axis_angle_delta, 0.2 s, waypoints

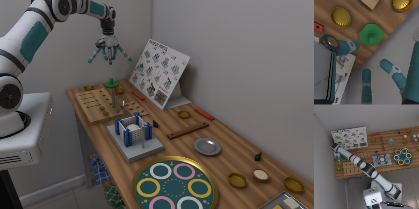R 421 632 1002, 1 11 -99, 4 99 11, 49, tips 0 -33 146, 111 -36 131, 20 26 147, -19 26 147, -111 -36 131. Base. Camera 340 -638 1416, 24 84 -49, 96 -26 3

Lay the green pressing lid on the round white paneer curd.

position: 0.1 3.6 -4.4; rotation: 0.53 -0.18 -0.83 1.8; gripper: 4.9; thumb: 0.0 0.0 0.0; index: 0.2 -0.1 -0.2; middle: 0.0 0.0 0.0; ring: 0.0 0.0 0.0; little: -0.2 -0.1 -0.2
base: 0.0 0.0 0.0
